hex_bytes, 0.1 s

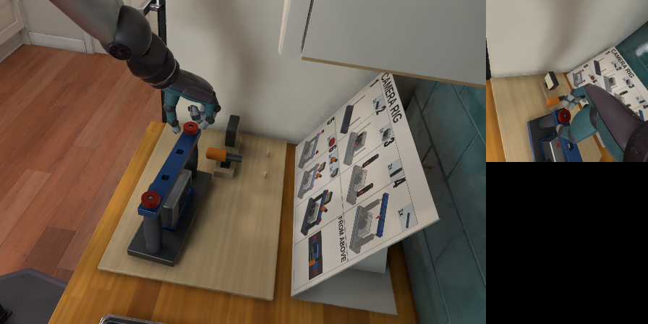R -56 473 613, 0 100 -1, 86 1 51, 38, tips 14 20 124, 24 73 126, 6 73 125, -10 40 66, -21 39 59. Camera 643, 7 68 73, 99 -10 0

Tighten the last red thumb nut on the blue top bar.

8008008007FC7FB5D0993800800800800800800800800800800800800800800800
